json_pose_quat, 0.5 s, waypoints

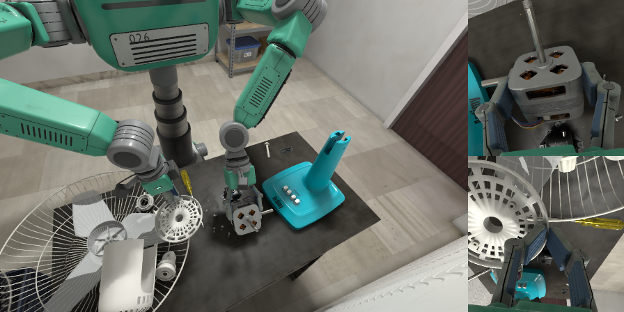R 507 -136 124, 4 22 -97, -98 20 0, 3. L 612 26 84, 57 -9 -82, -16 -99 -1, 75. Base. Camera 839 -173 649, -56 36 -75, 48 88 6
{"right": {"position": [0.507, -0.136, 0.124], "rotation": [0.089, -0.628, 0.770, 0.073], "gripper": 0.003}, "left": {"position": [0.612, 0.026, 0.084], "rotation": [0.021, 0.950, -0.076, 0.302], "gripper": 0.075}, "base": [0.000, 0.000, 0.000]}

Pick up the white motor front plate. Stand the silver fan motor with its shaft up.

{"right": {"position": [0.507, -0.137, 0.124], "rotation": [0.089, -0.628, 0.769, 0.073], "gripper": 0.000}, "left": {"position": [0.600, 0.028, 0.075], "rotation": [0.021, 0.882, -0.042, 0.469], "gripper": 0.065}}
